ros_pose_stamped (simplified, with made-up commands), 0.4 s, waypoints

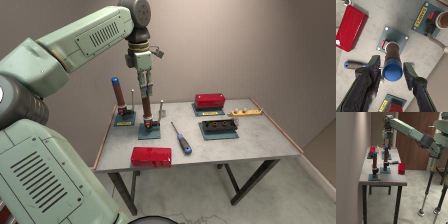R 714 -58 1064, 0 0 -100, 97 23 0, 39. Base. Camera 238 -23 1344, 74 -20 -65, -27 -96 0
pose: {position: {x: 0.7143, y: -0.0577, z: 1.0641}, orientation: {x: -0.622, y: -0.783, z: 0.000, w: 0.001}}
gripper: {position: 0.0387}
base: {forward: 0.0000, left: 0.0000, turn_left: 0.000}

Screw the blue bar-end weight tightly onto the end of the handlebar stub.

pose: {position: {x: 0.7143, y: -0.0577, z: 1.0645}, orientation: {x: -0.219, y: -0.976, z: 0.001, w: 0.001}}
